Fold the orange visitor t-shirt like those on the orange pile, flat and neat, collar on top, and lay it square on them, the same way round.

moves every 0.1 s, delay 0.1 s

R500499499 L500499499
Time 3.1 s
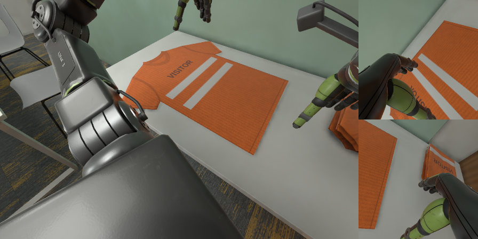C553 R577560299500600500583500556096t515488623i521606624m504606625r487607622l472604602e601518222 L513542371499600499417499444096t515512623i521394624m504394625r487393622l472396602e433536342 E556553

E492499
E470495
E438490
E405485
E378481
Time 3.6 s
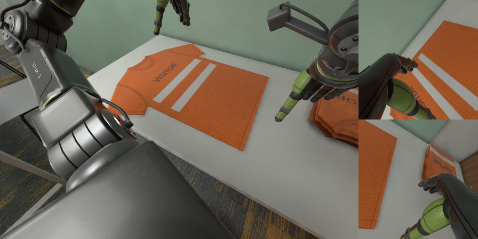C551 R566560310500600500574500568096t515488623i521606624m504606625r487607622l472604602e601518237 L490542371499600499427499432096t515512623i521394624m504394625r487393622l472396602e416536329 E547551

E360478
E353477
E358477
E374480
E402484
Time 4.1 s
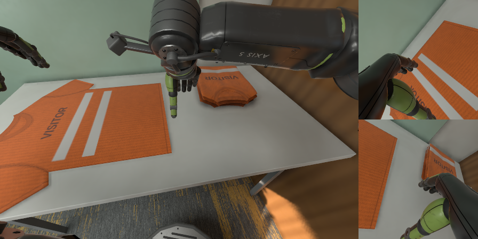C544 R495563329500600500508500600096t515488623i521606624m504606625r487607622l472604602e570521300 L398545324500600499493499400096t515512623i521394624m504394625r487393622l472396602e372539243 E504545

E437490
hold
hold
hold
hold
